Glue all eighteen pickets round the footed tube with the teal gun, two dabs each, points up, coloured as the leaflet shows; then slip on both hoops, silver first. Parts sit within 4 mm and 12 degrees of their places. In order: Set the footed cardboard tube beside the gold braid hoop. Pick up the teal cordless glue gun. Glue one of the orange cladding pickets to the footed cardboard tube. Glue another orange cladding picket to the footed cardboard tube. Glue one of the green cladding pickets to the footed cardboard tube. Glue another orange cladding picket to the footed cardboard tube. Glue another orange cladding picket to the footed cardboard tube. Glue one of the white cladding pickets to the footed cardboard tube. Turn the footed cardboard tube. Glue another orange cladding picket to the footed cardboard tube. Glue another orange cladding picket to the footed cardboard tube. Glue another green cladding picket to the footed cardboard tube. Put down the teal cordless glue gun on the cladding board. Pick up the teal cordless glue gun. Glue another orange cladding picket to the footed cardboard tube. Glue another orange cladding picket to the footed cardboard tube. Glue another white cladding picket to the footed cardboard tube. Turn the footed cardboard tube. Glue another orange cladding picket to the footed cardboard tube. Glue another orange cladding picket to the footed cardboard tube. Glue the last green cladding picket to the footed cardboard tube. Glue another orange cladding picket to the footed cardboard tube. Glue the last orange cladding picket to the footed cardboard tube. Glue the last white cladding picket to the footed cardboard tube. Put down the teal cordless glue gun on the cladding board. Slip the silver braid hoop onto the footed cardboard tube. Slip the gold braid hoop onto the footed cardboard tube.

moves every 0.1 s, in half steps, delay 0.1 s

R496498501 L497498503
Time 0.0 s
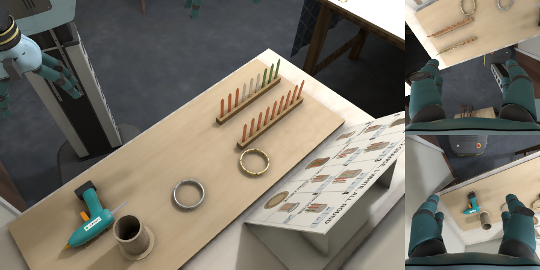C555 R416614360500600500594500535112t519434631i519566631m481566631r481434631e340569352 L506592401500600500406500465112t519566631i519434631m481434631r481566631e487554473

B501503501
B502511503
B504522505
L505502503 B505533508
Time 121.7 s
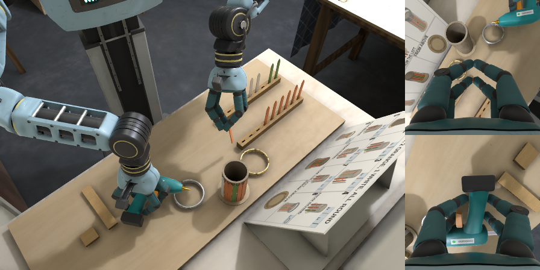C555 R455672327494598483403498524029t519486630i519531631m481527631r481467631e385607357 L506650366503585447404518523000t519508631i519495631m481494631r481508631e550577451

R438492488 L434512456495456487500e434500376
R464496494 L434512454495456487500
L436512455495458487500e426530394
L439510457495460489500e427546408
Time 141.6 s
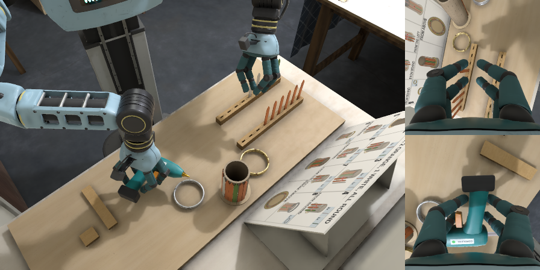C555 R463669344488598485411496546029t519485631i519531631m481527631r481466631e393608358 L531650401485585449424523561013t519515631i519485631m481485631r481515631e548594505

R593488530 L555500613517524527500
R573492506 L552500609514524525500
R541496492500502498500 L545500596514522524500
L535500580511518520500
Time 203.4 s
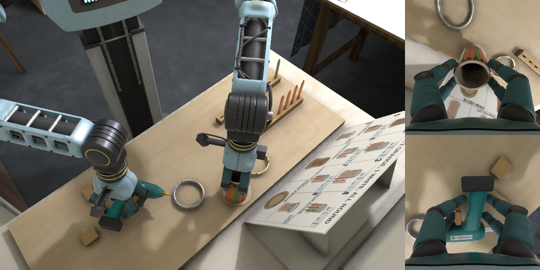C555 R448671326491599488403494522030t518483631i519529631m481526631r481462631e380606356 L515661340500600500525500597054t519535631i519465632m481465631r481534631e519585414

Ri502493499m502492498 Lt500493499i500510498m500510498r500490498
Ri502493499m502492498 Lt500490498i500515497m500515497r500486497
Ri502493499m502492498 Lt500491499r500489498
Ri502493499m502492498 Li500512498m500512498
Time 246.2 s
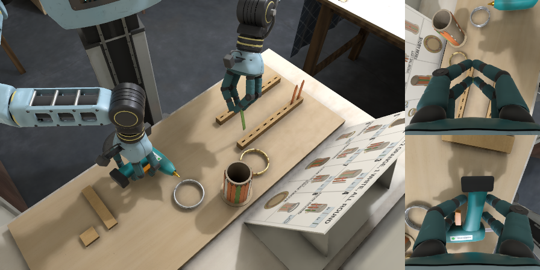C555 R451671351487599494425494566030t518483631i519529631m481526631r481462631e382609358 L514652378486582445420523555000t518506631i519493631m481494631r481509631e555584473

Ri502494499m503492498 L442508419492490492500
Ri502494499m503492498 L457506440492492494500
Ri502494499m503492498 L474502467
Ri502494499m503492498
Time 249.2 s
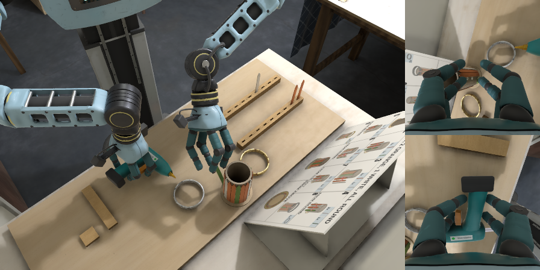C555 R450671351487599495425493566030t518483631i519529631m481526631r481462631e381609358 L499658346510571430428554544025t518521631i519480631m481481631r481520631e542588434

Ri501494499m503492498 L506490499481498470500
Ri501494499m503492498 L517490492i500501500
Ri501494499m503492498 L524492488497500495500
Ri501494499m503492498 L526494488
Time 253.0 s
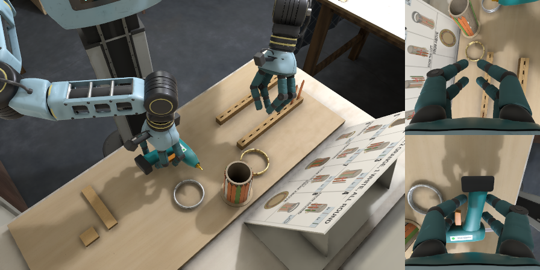C555 R473670360485599497435493576030t519483631i519529631m481526631r481462631e407611363 L539650385480583448430525567014t518515631i519485631m481485631r481515631e554587490

R558494485i501494499m503492498 L582500598523514530500
R528496479i501494499m503492498 L571500586520514526500
Ri501493499m503492498 L554500565517510519500
Ri501493499m503492498 L532498540511506512500
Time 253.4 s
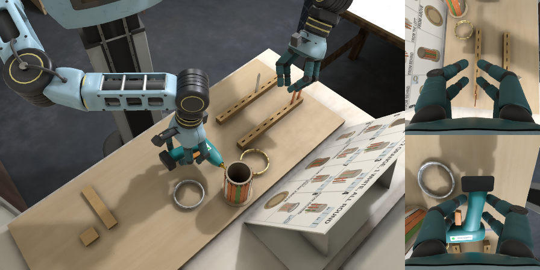C555 R483669359485599498438492578030t519483631i519529631m481526631r481462631e414609367 L552651400464584459433507574014t518515631i519485631m481485631r481515631e552589495

Ri501494499m503492498
Ri501494499m503492498
Ri501494499m503492498
Ri501493499m503492498
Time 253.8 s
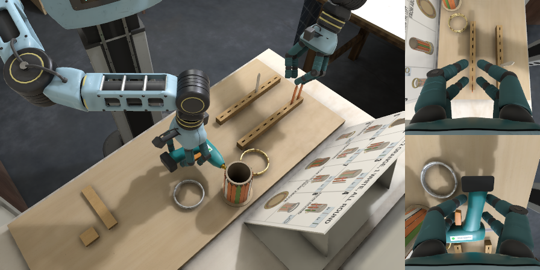C555 R483669359486599497438493578030t519483631i519529631m481526631r481462631e414609367 L556651405458583464434500575014t518515631i519485631m481485631r481515631e552589496

Rt500507497i501490498m503488497r500510499
Rt500511496i501483496m503482495r500517498
Ri501483496m503482495
Ri501483496m503482494
Rt500511496i501483496m503482494
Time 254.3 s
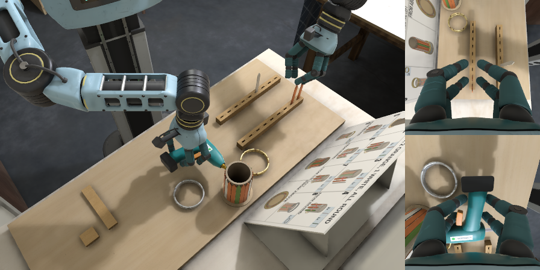C555 R483669359486599497438493578028t519484631i519528631m481525631r481465631e414609367 L556651405459584464434500575014t518515631i519485631m481485631r481515631e552589495

Ri501483496m503482494r500513498
Ri501483496m503482494
Ri502484496m503482494
Rt499509497i502487497m504485496r501510499 L497502503
Rt499508498i502489498m504487497r501507499 L497512503
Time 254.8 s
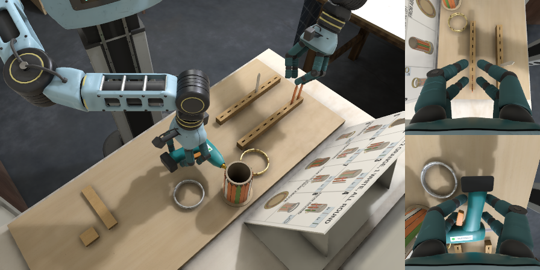C555 R483669359486599497438493578028t519484631i519528631m481525631r481466631e414609367 L556651405459584464434500575014t518515631i519485631m481485631r481515631e552589495

Rt500507498i501491498m504489497r500506499 L497522503
Rt500506498i501492498m503490497r500505499 L498532500
R498506500i501492498m503490497 L498534500
R498528500i501493498m503491497r500506499 L496532501
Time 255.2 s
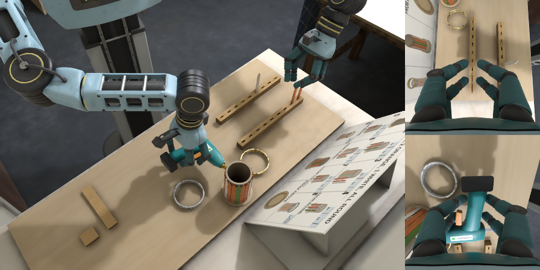C555 R483669359486599497438493578029t519483631i519528631m481525631r481463631e414609367 L556656405458584464434500576014t518515631i519485631m481485631r481515631e553589494

R498540500t500505499i501493499m503491498 L496524501
R496532501i501493499m503492498r500506500 L496512501500500498500
Ri501493499m503492498
R497502503t500505498i501493499m503492498
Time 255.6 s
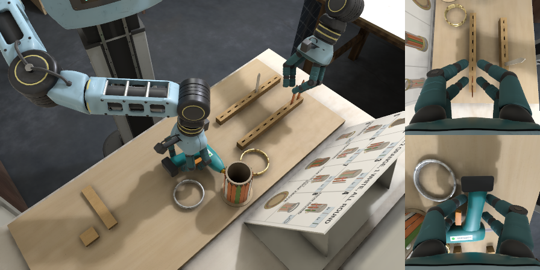C555 R483675358486599497438493578030t519483631i519529631m481526631r481462631e415611368 L556659405459584464434500576014t518515631i519485631m481485631r481515631e553590493

Ri501494499m503492498
Ri501494499m503492498
Ri501494499m503492498r500506499
Ri501494498m503492498
Ri501494498m503492498 L496498501
Ri501494499m503492499
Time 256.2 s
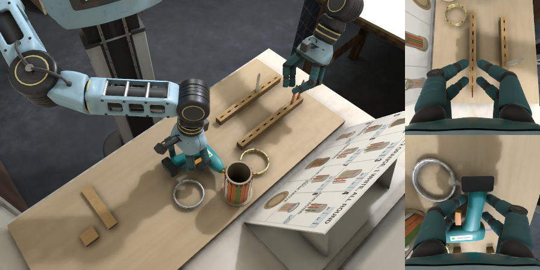C555 R483675359486599497438493578030t519483631i519529631m481526631r481462631e415611368 L556659405459584464434500575014t518515631i519485631m481485631r481515631e553590494

Ri501494499m503492498
Ri501493499m503492498
Ri501493499m503492498
Ri501493499m503492498
Ri501492499m503491498r500507500 Lt500497500i500503500m500503500r500497500
Rt499509497i502486497m504485496r500514498 Lt500496500i500505500m500504500r500495500
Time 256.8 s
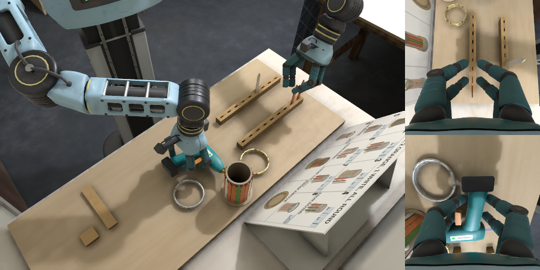C555 R483675359486599497438493578030t519483631i519529631m481526631r481462631e415611368 L556659405459584464434500575014t518515631i519485631m481485631r481515631e553590494

Rt499511496i502483496m504482494r501518497 Lt500495500m500504500r500495500
Ri502483496m504482494 Lt500495500i500505500m500504500r500495500
Rt500512496i502483496m504482494r501514498 Lt500495500i500505500m500504500r500495500
Rt500511496i502484496m504482494r501512498 Lt500495500i500505500m500504500r500495500
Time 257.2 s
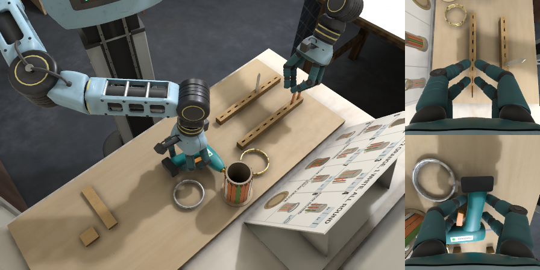C555 R483675359486599497438493578028t518483631i519528631m481525631r481466630e415611368 L556659405459584464434500575004t518510631i519490631m481489631r481510631e553590494

Ri502484496m504482494 Lt500496500i500504500m500504500r500495500
Ri502484496m504482494 Lt500499499i500502499m500501499r500498499
Ri502484496m504482494 Lt500498498i500505497m500504497r500495497
Ri502484496m504482494 Lm500504497
Ri502484496m504482494 Lm500505498
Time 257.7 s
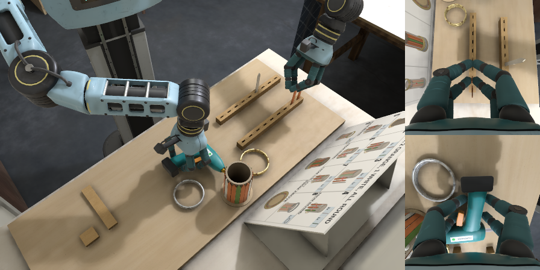C555 R483675359486599497438493578028t518483631i519528631m481525631r481466630e415611368 L556659405459584464434500575000t518507630i519494631m481492630r481506631e553590494

Ri502484496m504482494
Rt500510496i502486496m504484495r500510498 L496496501m500504499
Rt500508497i501488497m503486496r500508499 L496476501
Rt500507498i501490498m503488497r500506500 L496452499
Ri501491498m503489497r500505499 L481434488497500497500
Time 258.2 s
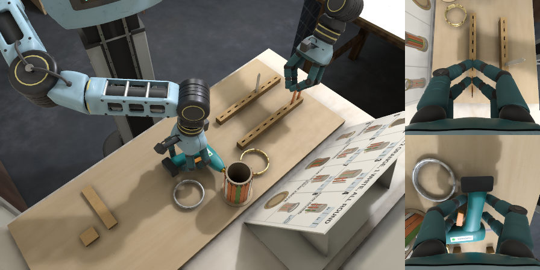C555 R483675359486599497438493578029t518483631i519528631m481525631r481465630e415611368 L556658405459584464434500575000t518507630i519494630m481492631r481506631e553590494

Rt500506498i501493498m503491497r500505499 L458432471492502494500
Ri501493499m503491498 L432454448489502490500
Ri501494499m503492498 L416482429487502489500
R485496516500502498500t500505499i501494499m503492498r500506500 L407504419485502489500
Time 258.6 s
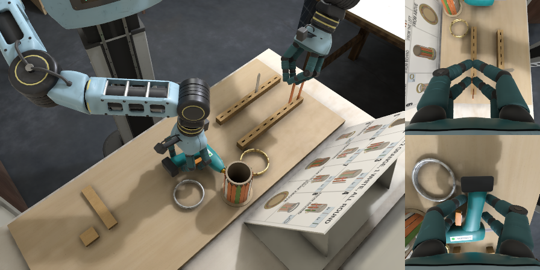C555 R483675359486599497438493578029t518483631i519528631m481525631r481463631e415611368 L551648400462584461435505576000t518507630i519494630m481492631r481506631e552589495

R473496533500506498500i501493499m503492498 L406512415485502489500e512482436
R445492539500512500500i501493499m503492498 L404514415485504489500e512476427
R423488532500516500500i501494499m503492498 L404514415485502489500
R408482517500518500500i501494499m503492498 L405516417485502489500
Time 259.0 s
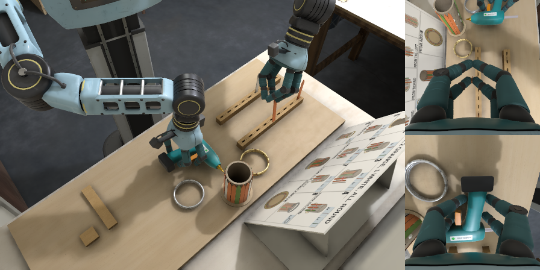C555 R480675363486599497440494580030t519483631i519529631m481525631r481462631e410612366 L536649386467583456437515576000t518507630i519494630m481492631r481506631e555586485

R402480504502518500500i501494499m503493498 L407516417485502489500
R413482498502516501500i501494499m503493498 L418514429486502491500i500503498
R429484496502514501500i501494499m503493498 L434512444488502493500
R454488498500510502500i501494498m503492498 L457506467i500503499e492488448
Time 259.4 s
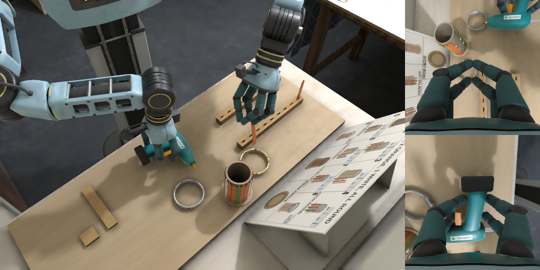C555 R463672364487599499449494586030t519483631i519529631m481526631r481462631e392614360 L519652370472581449439526575000t518507630i519494630m481492631r481506631e555583467

R475492500i501494498m503492498 L478504485495500497500e496492472
Ri501494499m503492498
Ri501494499m503492498
Ri501494499m503492498
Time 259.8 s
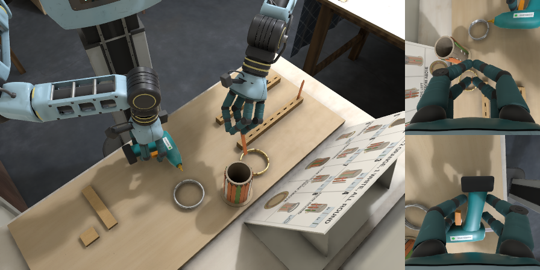C555 R459671364486599499452494588030t519483631i519529631m481526631r481462631e390613360 L515653366473580447440529574000t518507630i519493630m481492631r481506631e554582463

Ri501493499m503492498
Ri501493499m503492498
Ri501494499m503492498 L496498501
R499498502500500500500i501494499m503492498 L486502485
Ri501494499m503492498 L473508463500502500500
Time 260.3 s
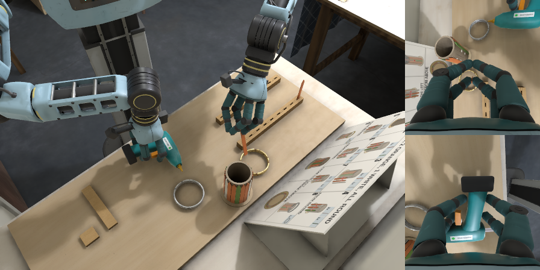C555 R459671364486599499452494588030t519483631i519529631m481526631r481462631e390613360 L515653366473580447440529574000t518507630i519494631m481492631r481506631e554582463

Ri501494499m503492498 L458514444
Ri501494499m503492498 L448516436
Ri501494499m503492498 L449516440e471498420
Ri501494499m503492498 L455512449
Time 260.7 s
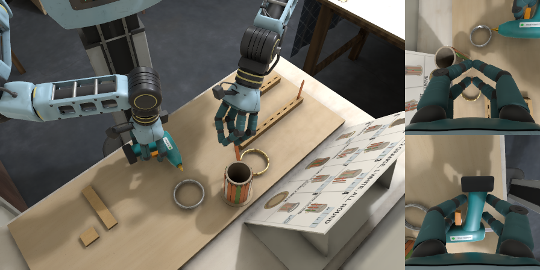C555 R459671364485599499452494588030t519483631i519529631m481526631r481462631e390613360 L510655358472580447441529575000t518507630i519494631m481492631r481506631e552582453

Ri501494499m503492498 L469510464i500504498
Ri501494499m503492498 L480508476
Ri501494499m503492498 L489506486
Ri501494499m503492498 L494506491
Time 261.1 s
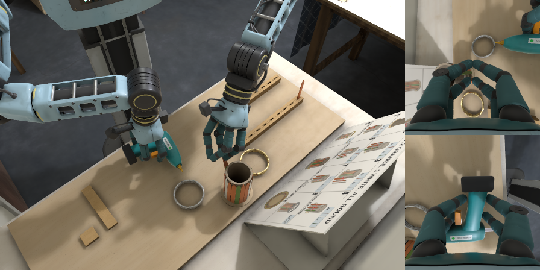C555 R459671364486599499452494588030t519483631i519529631m481526631r481462631e390614360 L504658351473580447441529575000t518507630i519494630m481492631r481506631e548582444

Ri501494499m503492498 L497504495i500503499
Ri501494499m503492498
Ri501494499m503492498 L499502502495500495500t500501500i500500499m500502499r500499499
Ri501494499m503492498 L494500508488500491500t500508501i500493500m500495500r500506500e503502505
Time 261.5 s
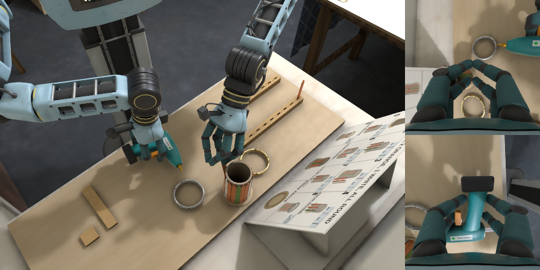C555 R459671364486599499452494588030t519483631i519529631m481526631r481462631e390614360 L503659349473580447441529575000t518507630i519494630m481492631r481506631e547583442

Ri501494499m503493498 L492498510479500482500t500512501i500487501m500489501r500512501e510512516
Ri501494499m503493498 L490496511470500476500t500511501i500488501m500489501r500512501e513530522
Ri501494499m503492498 L492496510465500471500
Ri501494499m503492498 L494494508462500470500
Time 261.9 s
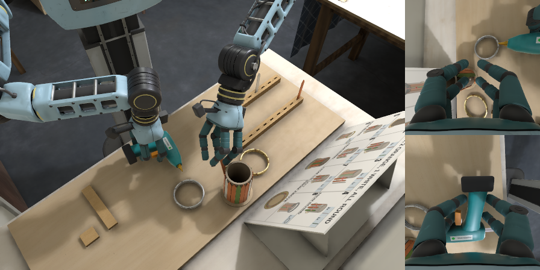C555 R459671364486599499452494588030t519483631i519529631m481526631r481462631e390614360 L502659350481575437445545570020t518519631i519482631m481482631r481517631e549587445

Ri501494499m503492498 L495490505460500470500
Ri501494499m503492498 L498488500460500470500
Ri501494499m503492498 L504488493470500478500
Ri501494499m503492498 L511490485
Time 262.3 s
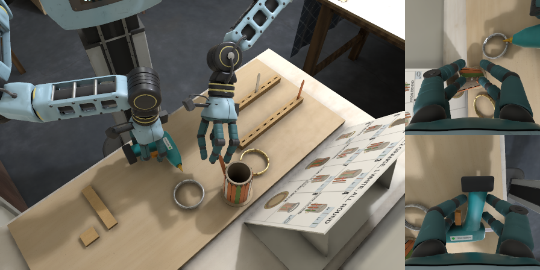C555 R459671364486599499452494588030t519483631i519529631m481526631r481462631e390614360 L502657350493562422454568558023t518520632i519480631m481480632r481520632e550595449

Ri501494499m503492498 L516492480
Ri501494499m503492498 L517494477498500499500
Ri501494499m504492498 L514496482
Ri501494499m504492498 L507498488
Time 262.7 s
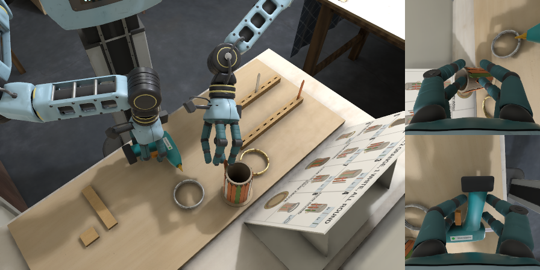C555 R459671364486599499452494588030t519483631i519529631m481526631r481462631e390614360 L505656347495559419457572555023t518520632i519480631m481480632r481520632e550595449

Ri501494499m504492498 L503498495
Ri501494499m504492498 L501498498
Ri501494499m504493498 L501498498e499490494
Ri501494499m504493498 L501498498e499490494
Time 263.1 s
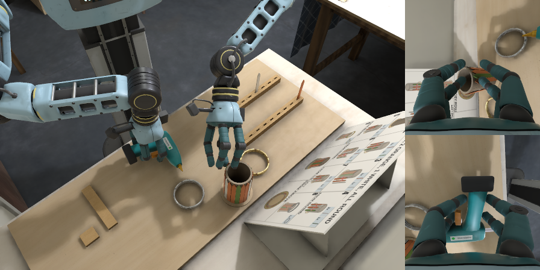C555 R459671364486599499452494588030t519483631i519529631m481526631r481462631e390614360 L506656345495558419457572554023t518520632i519480631m481480632r481520632e550595448

Ri501494499m504493498 L501498498
Ri501494499m504492498
Ri501494499m504492499
Ri501494499m504493499
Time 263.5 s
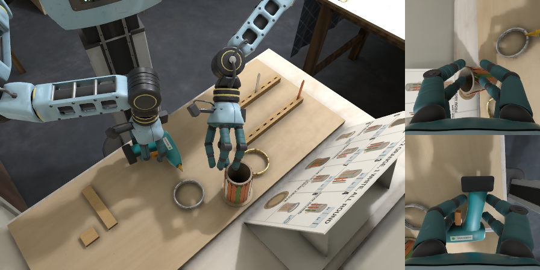C555 R459671364486599499452494588030t519483631i519529631m481526630r481462631e390613360 L507656345495558419457572554023t518520632i519480631m481480632r481520632e550594448

Ri501494499m504493498
Ri501494499m504492498
Ri501494499m504492498
Ri501494499m504492498 L497490505502500501500t500498499i500502499m500503499r500497499
Ri501493499m504493498 L493472516505500505500t500494498i500507498m500508497r500492497
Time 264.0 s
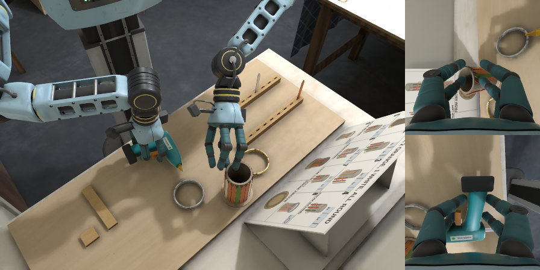C555 R459671364486599499452494588030t519483631i519529631m481526631r481462631e390613360 L507656345495558419457572554023t518520632i519480631m481480632r481520632e550594448

Ri501493499m504493498 L500460535511498510500t500493498i500509498m500510497r500490497
Ri501494499m504493498 L524462560518498514500t500499500i500501500m500501500r500499500
Ri501494499m504492498 L553476580523498517500t500500501i500500501m500500501r500500501
Ri501494499m504492499 L575488592525500521500m500498502r500502502
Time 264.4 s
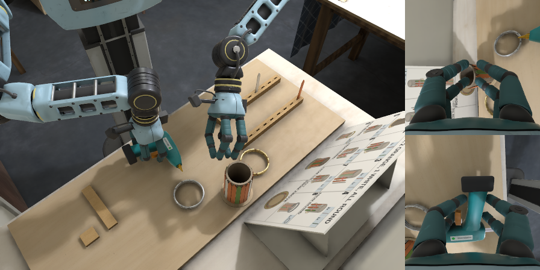C555 R459671364486599499452494588030t519483631i519529631m481526631r481462631e390613360 L509651351492564423452565559013t518515630i519486630m481486630r481513630e553587456

Ri501493499m504493499 L583494594525498521500t500499500i500502500m500502500r500498500
Ri501493499m504493498 L585496593526498523500i500500501m500499501r500501501e510488604
R509496504500502500500i501493499m504492498 L585498593525498521500e504510608
R534494513500506500500i501493499m504492498 L583500594526498523500
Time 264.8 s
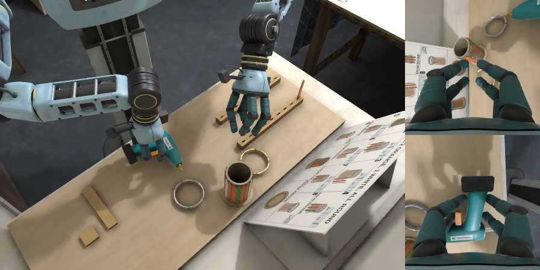C555 R459671364486599499452494588030t519483631i519529631m481526631r481462631e390614360 L523650368485573433444549567013t518515631i519486631m481486631r481514631e555584475

R565488524500510500500i501493499m504492498 L583500594526500523500t500500501
R596486533500514498500i501494499m504493498 L583500594526500523500
R616484539500516498500i501494499m504493498 L585500593526500523500
R624484537500516498500i501493499m504493498 L585500593527498520500
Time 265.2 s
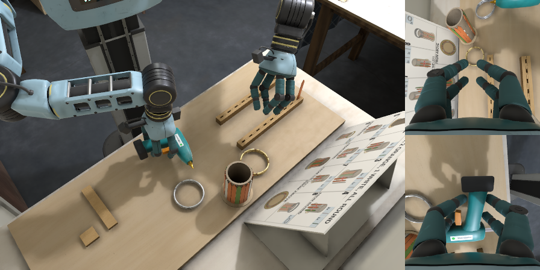C555 R468670367485599500457493590030t519483631i519529631m481526631r481462631e400614362 L536650382476579443439534572013t518515631i519485631m481485631r481515631e554588487

R613484525498514499500i501493499m504492498 L585500593527498520500
R583486495497510497500i501493499m504492499 L583500594527500520500
R549490474i501494499m504493499 L578500589525500521500
R520494473i501494499m504493499 L567500577523500517500
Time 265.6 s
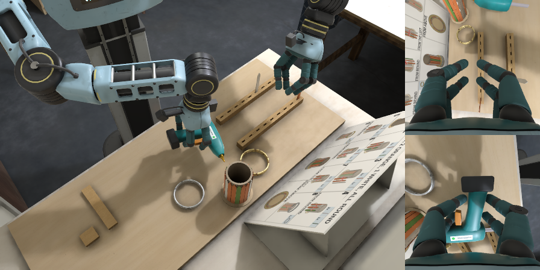C555 R489667371485599502465493593030t519483631i519529631m481526631r481462631e421610371 L553650400465583456435512575013t518515631i519485631m481485631r481515631e552590497

Ri501493499m504492498 L550500558517498512500
R499498496i501493499m504492498 L529500534
Ri501493499m504492498
Ri501493499m504492498
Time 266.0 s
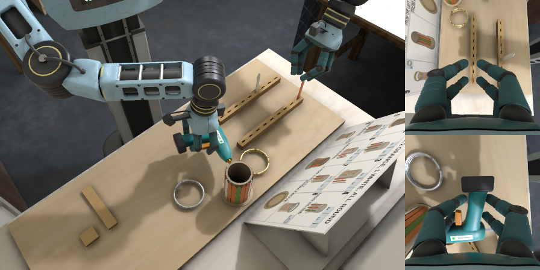C555 R491667368486599501465494594030t519483631i519529631m481526631r481462631e422609372 L561651409459584463434501575013t518515631i519485631m481485631r481515631e551591498

Ri501493499m504492498 L499498502
Ri501493499m504492498
Rt500507497i501490498m504489497r500510499
Rt500511496i501483496m504483495r500517498
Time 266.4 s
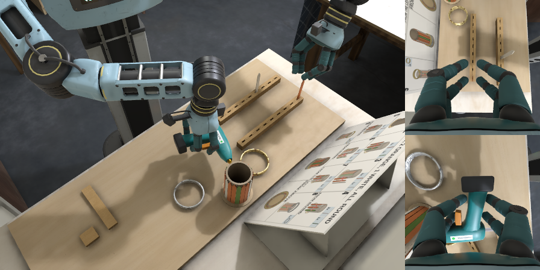C555 R491667368486599501465494594030t519483631i519529631m481526631r481462631e422609372 L561651409459584464434500575013t518515631i519485631m481485631r481515631e551591498

Rt500512496i501483496m504482495
Ri501483496m504482495
Ri501483496m504482495
Ri501483496m504482495r500513498
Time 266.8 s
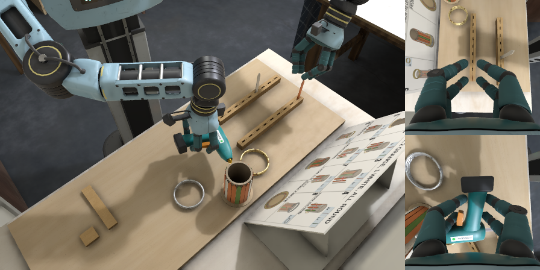C555 R491667368486599501465494594028t519484631i519528631m481525631r481466631e422609372 L561651409459584464434500575013t518515631i519485631m481485631r481515631e551591498

Ri501483496m504482495
Ri501484496m504482495
Rt499509497i501487497m504485496r500509498 L496502501
Rt499508497i501489497m504488496r500507498 L496512501
Rt500507498i501491498m504489497r500506499 L497522503
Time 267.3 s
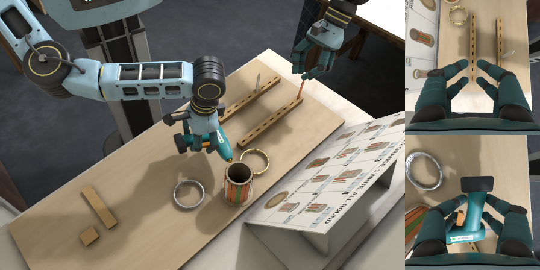C555 R491667368486599501465494594029t518483631i519528631m481525631r481465631e422609372 L561651409459584464434500575013t518515631i519485631m481485631r481515631e551591498

Rt500506498i501492498m504490497r500506499 L499532502
R496506501i501492498m504491498r500506499 L499534502500500500500
R498528500i501493498m504492498r500505499 L498532500
R498542500t500505498i501493498m504492498 L496522501
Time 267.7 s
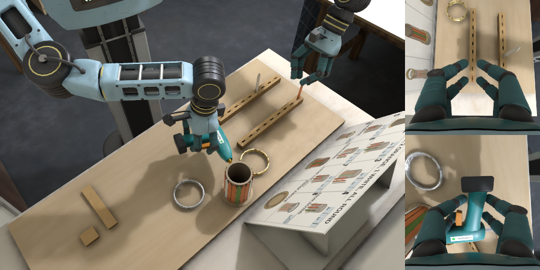C555 R491669368486599501465494594029t518483631i519529631m481526631r481463631e422610372 L561657409459584464434500575013t518515631i519485631m481485631r481515631e552591496

R499532502i501493498m504492498 L496512501
R497514503500500500500i501493499m504492498
Ri501493499m504492498r500506500
Ri501493499m504492498
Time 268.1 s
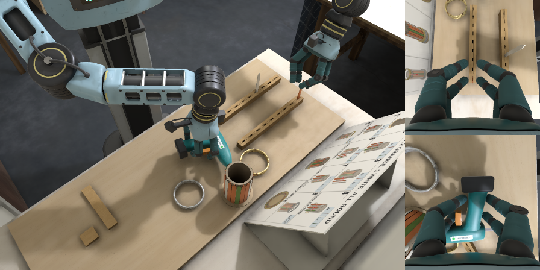C555 R491673368486599501465494594030t519483631i519529631m481526631r481463631e422611373 L561659409459584464434500575013t518515631i519485631m481485631r481515631e552591496

Ri501493499m504492498
Ri501493499m504492498 Lt500497500i500503500m500503500r500497500
Rt500509497i501487497m504486496r500513498 Lt500494500i500506500m500506500r500494500
Rt500511496i501483496m504482495r500517497 Lt500494500
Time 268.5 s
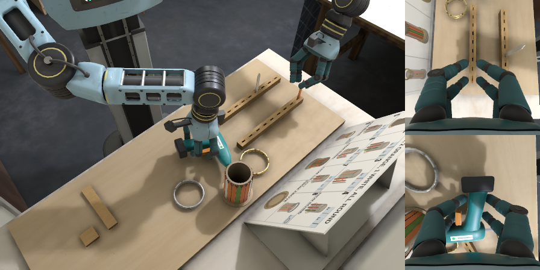C555 R491673368486599501465494594029t519483631i519529631m481526631r481463631e422611373 L561659409459584464434500575008t518512632i519487631m481487631r481513631e552591496

Ri501483496m504482495 Lt500494500i500506500m500506500r500494500
Rt500512496i501483496m504482495 Lt500494500i500506500m500506500r500494500
Ri501484496m504483495r500513498 Lt500498499i500502499m500502499r500498499
Rt500511496i501484496m504483495 Lt500496498i500507497m500507497r500493497
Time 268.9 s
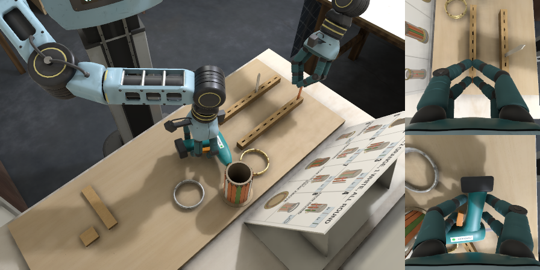C555 R491673368486599501465494594028t519483631i519528631m481525631r481466630e422611373 L561659409459584464434500575000t518506631i519492632m481492632r481508632e552591496

Ri501484495m504483494 Lt500497498i500505497m500505497r500495497
Ri501484496m504482495 Lt500495498i500507497m500507497r500493497
Ri501484496m504483495 Lt500497499i500505498m500505498r500495498
Ri501485496m504484495r500512498
Rt499508497i501488497m504487496r500508499 L496478501
Rt499507498i501490498m504489497r500506500 L496452501
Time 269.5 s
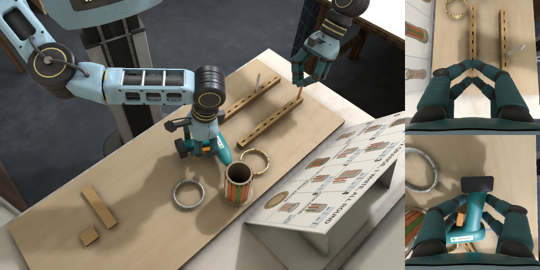C555 R491673368486599501465494594028t519483631i519528631m481525631r481466630e422611373 L561659409459584464434500575000t518506631i519493631m481493631r481507631e552591496

Rt500506498i501491498m504490497r500505499 L482434486496506499500
Ri501493499m504491498r500505500 L463432465491514496500
Rt500506499i501493499m504491498 L440454438488520493500t500498499i500504498e510482465
Ri501493499m504492498 L425480417486524491500e514478443
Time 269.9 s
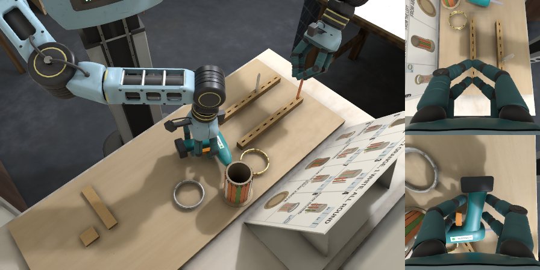C555 R491673368486599501465494594029t519483631i519528631m481525631r481463631e422611373 L557648404459583463439505579000t518506631i519493631m481493631r481507631e552590496

R491498514i501493498m504492498r500506499 L416502404484524491500e516478427
R481498533t500505498i501493498m504492498 L413512401484524491500e516482416
R457494537i501494498m504492498 L415514399483524490500e512486411
R430490526i501494499m504493498 L415514401483524490500e507486406
